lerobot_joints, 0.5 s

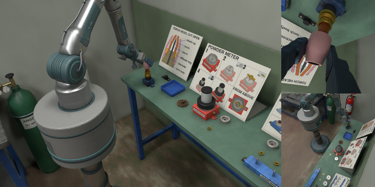R joints -19 48 122 1 -33 0, 603 195 157, 65 22 -73, -32 95 0, 43. Torso joints 411. Camera -317 -992 1006, 48 65 -59, 76 -64 -11
{"j1.pos": -18.9, "j2.pos": 47.6, "j3.pos": 122.1, "j4.pos": 0.7, "j5.pos": -33.1, "j6.pos": -0.2, "grip.pos": 48, "t1.pos": 411.3}

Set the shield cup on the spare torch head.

{"j1.pos": -18.9, "j2.pos": 52.9, "j3.pos": 120.4, "j4.pos": 0.6, "j5.pos": -36.8, "j6.pos": -0.2, "grip.pos": 37, "t1.pos": 411.3}
